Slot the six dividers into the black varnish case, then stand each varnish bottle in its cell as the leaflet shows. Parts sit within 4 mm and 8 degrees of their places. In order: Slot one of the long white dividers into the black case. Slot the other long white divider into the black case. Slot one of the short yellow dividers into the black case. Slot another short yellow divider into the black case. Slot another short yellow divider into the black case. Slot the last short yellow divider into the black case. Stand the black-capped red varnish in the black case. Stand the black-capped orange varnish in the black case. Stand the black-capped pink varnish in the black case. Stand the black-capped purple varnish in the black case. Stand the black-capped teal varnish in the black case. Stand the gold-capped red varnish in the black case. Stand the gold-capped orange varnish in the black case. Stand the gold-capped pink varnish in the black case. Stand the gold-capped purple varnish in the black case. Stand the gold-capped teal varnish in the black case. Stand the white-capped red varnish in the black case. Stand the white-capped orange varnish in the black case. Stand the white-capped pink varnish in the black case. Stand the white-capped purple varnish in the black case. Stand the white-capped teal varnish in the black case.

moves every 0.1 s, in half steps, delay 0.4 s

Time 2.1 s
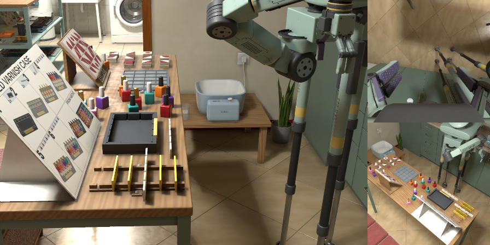C524 R599587550500600500477500597120e526563589

hold
B504502500
B513509500
B525517500
B536525500
B544531501
B549534501
B549533500
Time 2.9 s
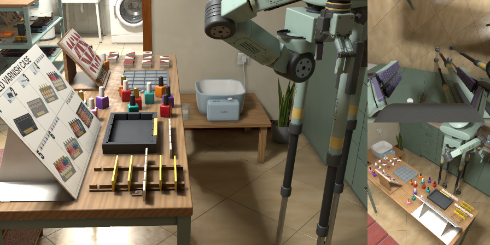C524 R596587548500600499477501597120e524563587

B546531500
B538526500
B527519501
B514510500
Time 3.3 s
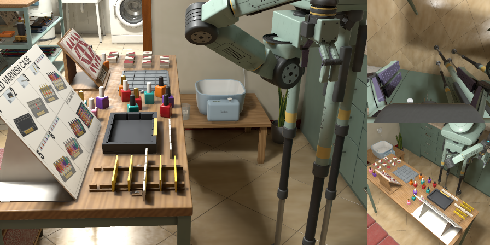C524 R581588530500600500477500597120e510563571

hold
hold
hold
hold
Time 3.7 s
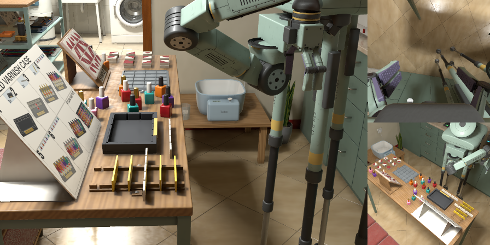C524 R568588517500600500477500597120e496564556

hold
hold
R490504501500506500460
R478508503500514500460
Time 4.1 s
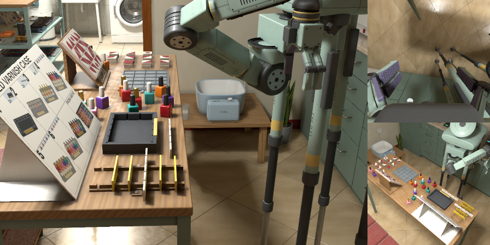C524 R569587517500600500477500597120e496563556

R464512506500522500460
R454514507500530500460
R446516507500534500460
R442518508500536500460
R442520508500536500460
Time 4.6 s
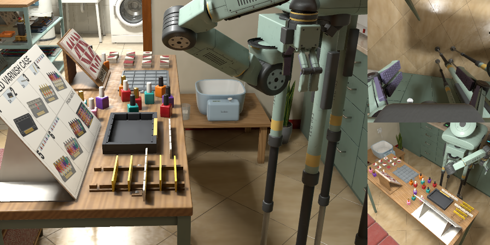C524 R566588517500600500481500598114e494564557

R444518507500536500460
R444518507500536500460
R442518508502536500460
R442520508502536502464
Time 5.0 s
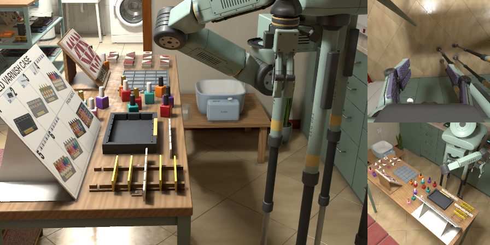C524 R556592519500600499505501600080e488566568

R442520508500536502500
R444518507500536500500
R444518507500536500500
R442518508500536502500
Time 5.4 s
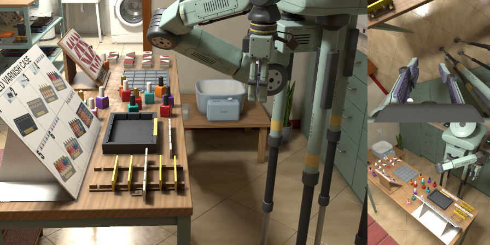C524 R544596520501600500531500595043e483569579

R444518507500534502500
R444518507500536500500
R442520508500536500500
R442520508500536500500
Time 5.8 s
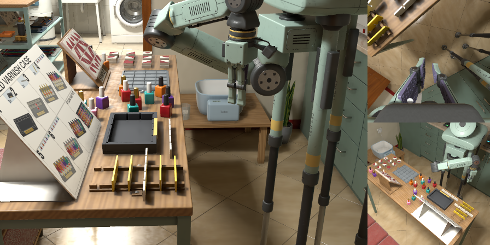C524 R532600522501600500555500583016e481571589

R444518507500536502500
R442518508500536502500
R444518507500536500500
R444518507500536500500
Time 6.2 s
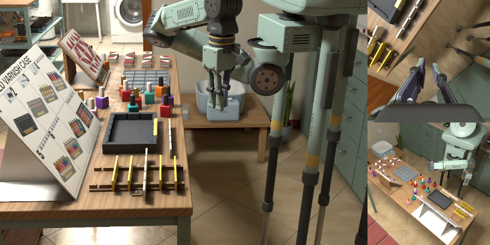C524 R519604524500600500575500566016e480573599

R444518507500536502500
R442518508500536502500
R446518507500534500500
R450518507500530500500
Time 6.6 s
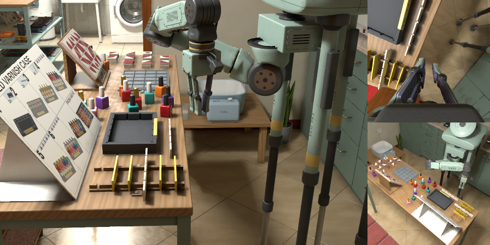C524 R507608525501600500590499544016e480575606

R462516506500524502500
R474518504500518502500
R486522501
R494520500
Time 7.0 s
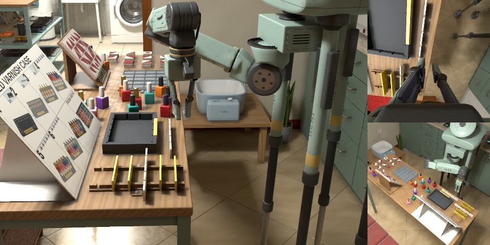C524 R495612527501600500598499519016e480575612

R500514500
R500508500498502500500
R500506500
R500502500500500500500
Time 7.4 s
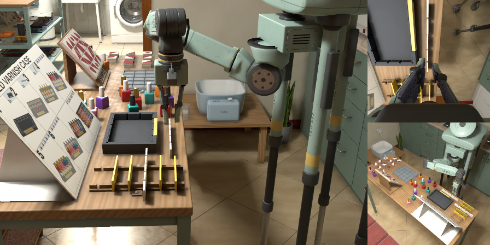C524 R489616527500600501600500506016e480577614

hold
hold
hold
R499508512
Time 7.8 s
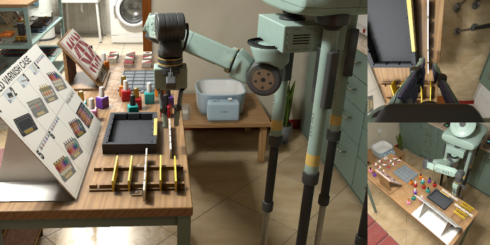C524 R489618527500600500600500505016e480578615

R497518524
R496528536e500528538
R497532542
R497536542
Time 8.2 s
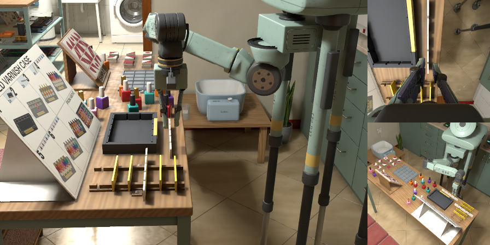C524 R489618527500600500600500505016e480578615

R496536538
R497534524500498500500
R499528510
R500518502
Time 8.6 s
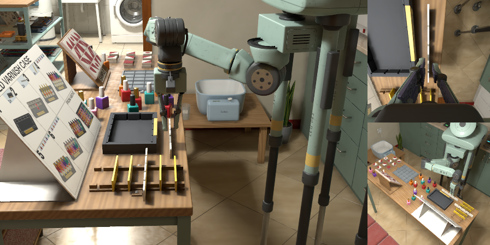C524 R489623534500600500600500505016e480582622

hold
hold
R500500500500500500484
hold
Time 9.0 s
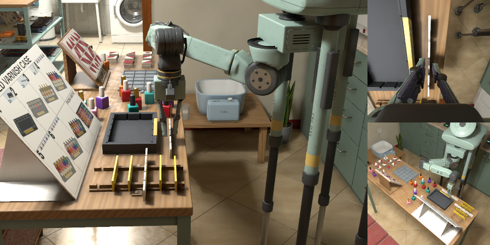C524 R488630540500600500600500506016e481587628

hold
hold
hold
hold
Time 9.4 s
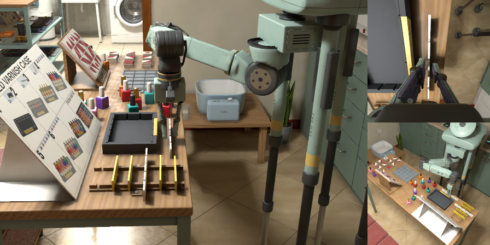C524 R488631540500600500600500506014e481587628

hold
hold
R500496500
R500482500
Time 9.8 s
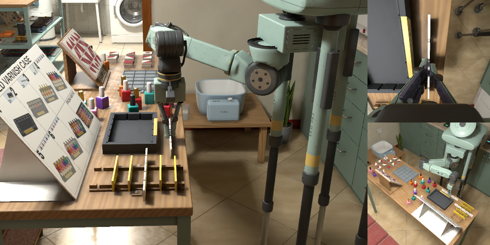C524 R488631540500600500600500506003e481587628

R498464500
R496442500
R488424501
R468420506e518448501
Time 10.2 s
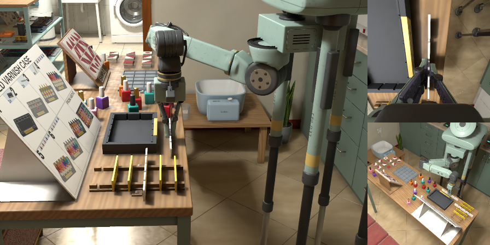C524 R488631540500600500600500506003e481587628

R447432513e522448507
R425454519500502500500e517468509
R409476522e504494504
R405494522
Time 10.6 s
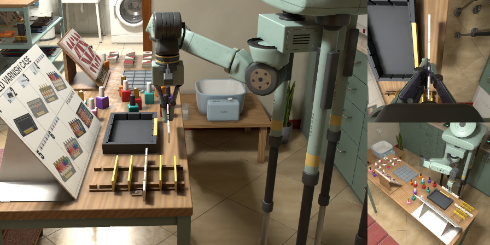C524 R486618540500600500600500506003e482582627

R409506522
R427526516
R449542511
R472544506
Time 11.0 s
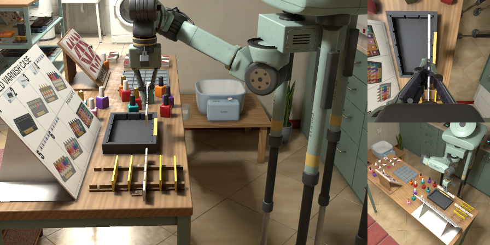C524 R470609544501600499600499506003e485575629

R490536503
R498522500
R500514500e504492504
R500508500e508480504
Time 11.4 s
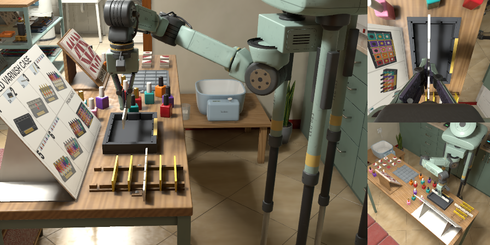C524 R456615547501600500600499505003e484579629

R500504500e508480504
Re506488502
hold
hold
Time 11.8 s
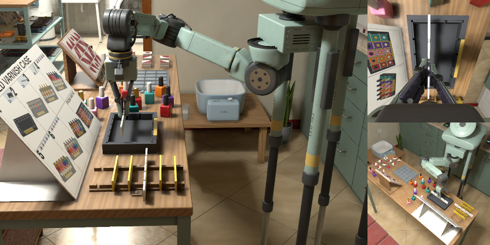C524 R455619547500600500600500506003e484581630

hold
hold
hold
R504506500499500510500
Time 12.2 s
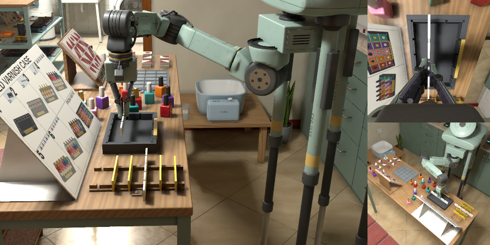C524 R455620547500600500600500505003e485578630

R506510500499500518500
R506512500497500524500
R504512500497500522500
R502512500499500514500
R500508500
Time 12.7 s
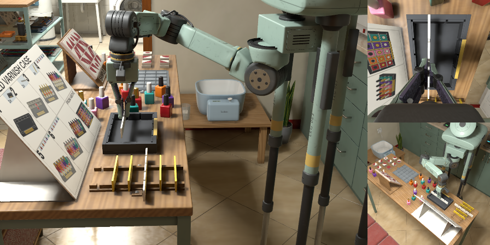C524 R456621547495600499600505505003e485578631

R500506504
R500504506
hold
R502502504
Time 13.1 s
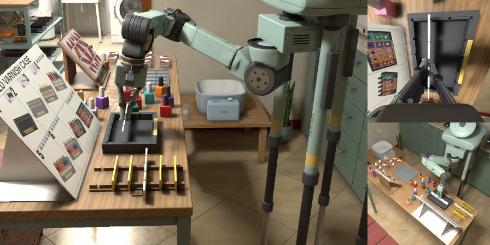C524 R456623547483598498598517505003e488577635

R504502502500500498500
R504504502502500494500
R500504500501502486500
R494504500503502480500
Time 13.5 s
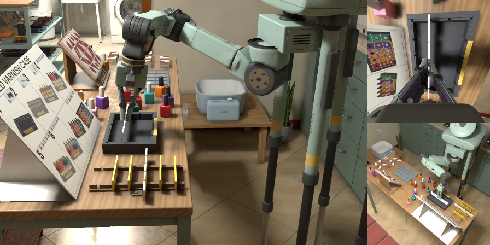C524 R457623547483598499598518506003e488577635

R492506498503500478500
R492508498503500480500
R494508500503500488500
R498506500
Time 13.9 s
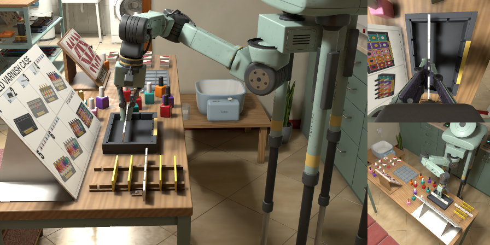C524 R457623548489599498599512506003e487578635

hold
hold
R500496500
R500490500
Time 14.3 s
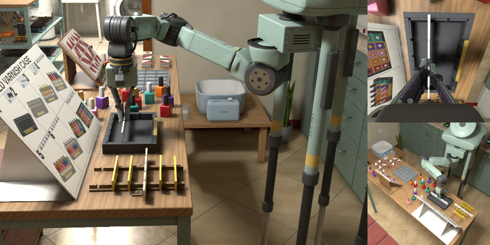C524 R455624547500600498600500506003e485580632

R500484500
R500482500
hold
hold
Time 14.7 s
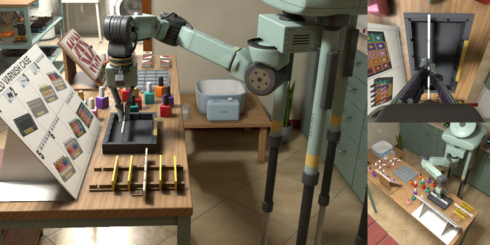C524 R455623547500600499600500506003e485580632

R500500500
hold
hold
R498502498501502490500
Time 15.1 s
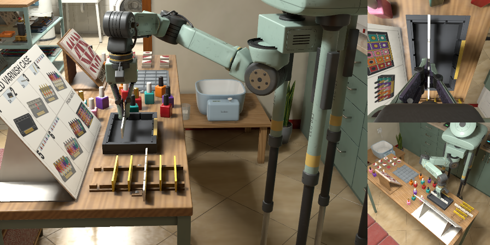C524 R455621547500600500600500506003e485578631

R496504498503502480500
R494508498503500476500
R494512498501500478500
R496512498499500488500
R500510500500500496500
R500504502
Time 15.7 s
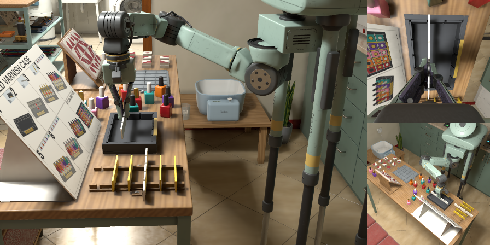C524 R455621547507600501600493505003e484579628

R500502506
R498502504500500500500
R496502504
R494502502502500502500
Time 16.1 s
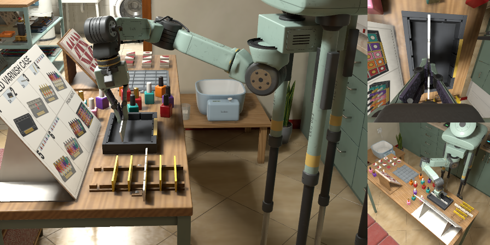C524 R454623547517598501598482505003e482582626

R494504500500500506500
R500502500501498514500
R504502500499500520500
R508504502499500522500
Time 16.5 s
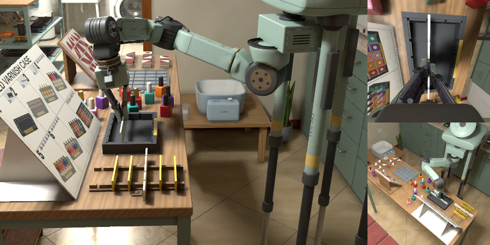C524 R454623547518598501598482505003e482582626

R508504502499500520500
hold
R502500500500500504500
hold
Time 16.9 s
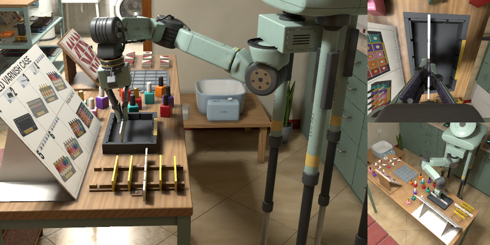C524 R454624547509600501599491505003e483581628

hold
R500504500
R500512500
R500518500
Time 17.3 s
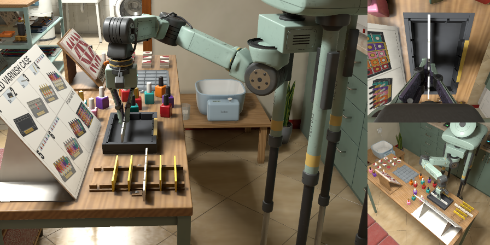C524 R455624547500600501600500505003e485580631

R500518500
R500514500
R500508500500500500510
hold
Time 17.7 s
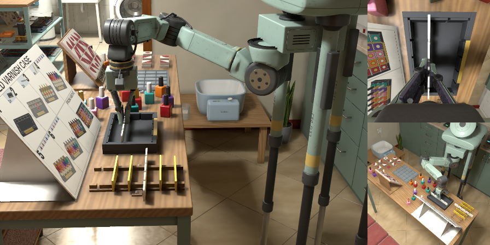C524 R455626547500600501600500505003e484580631

hold
hold
R500498500
R500480500
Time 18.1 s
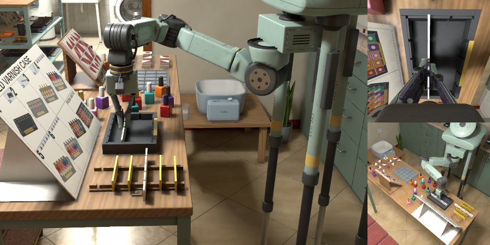C524 R455628547500600501600500505007e484582631

R502460496
R507442478
R511434455
R520450427
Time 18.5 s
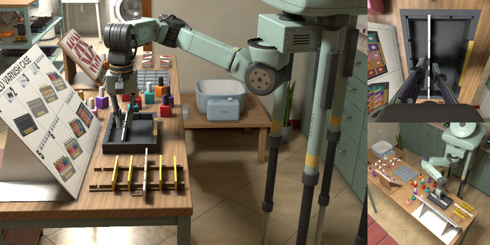C524 R455628547500600501600500505016e484581631

R526474404
R531492390
R533500388
R531500392
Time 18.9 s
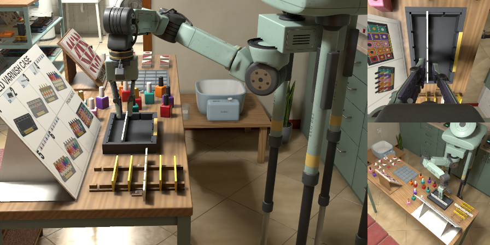C524 R457616541500600501600500505016e484576626

R531500390
R531500388
R529502390
R531502390
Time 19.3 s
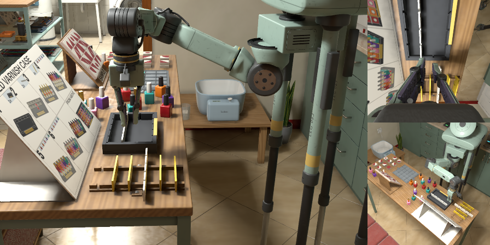C524 R463614518500600501600499506016e481572607

R531502390
R528504400496500502500
R521506423
R513516449
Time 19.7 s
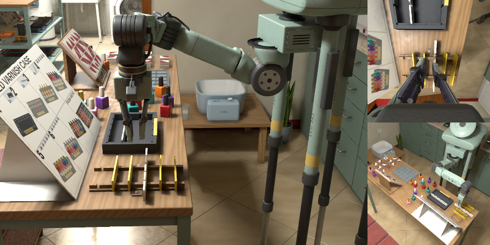C524 R470614495501600501600499505016e481572585

R504526474
R500524492
R500516498
R500508500
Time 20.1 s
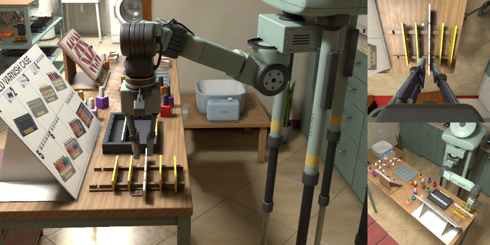C524 R476614476500600500600500505016e486573565

hold
R498502502
hold
hold
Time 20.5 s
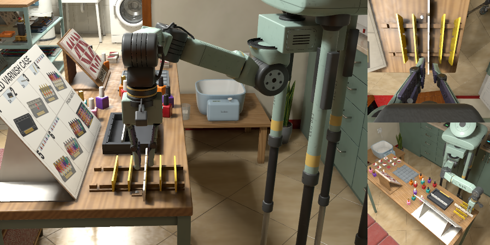C524 R476619474500600500600500505016e486575562

hold
R501508514
R500514528
R497520544
R495524550
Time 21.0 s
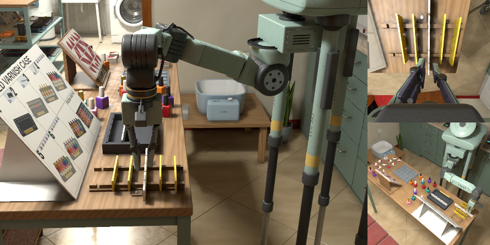C524 R476619474500600500600500505016e486575563

R497532546
R498536536
R499536520
R498530506
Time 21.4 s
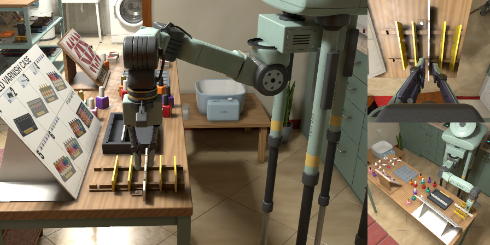C524 R476622480499600500600501505016e483576569

R500520500
hold
R500502500
R498500500500500500484
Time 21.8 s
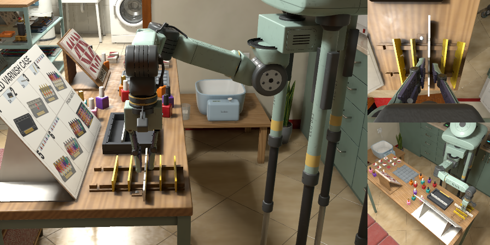C524 R475629487500600499600501505016e480578577

hold
hold
hold
hold
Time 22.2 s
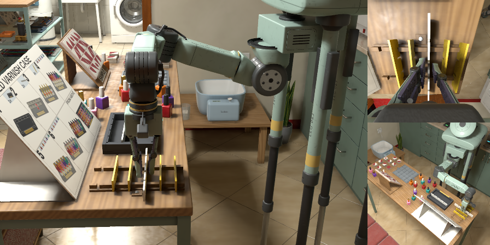C524 R475632487500600500600500505016e479579577

hold
hold
hold
R500496500
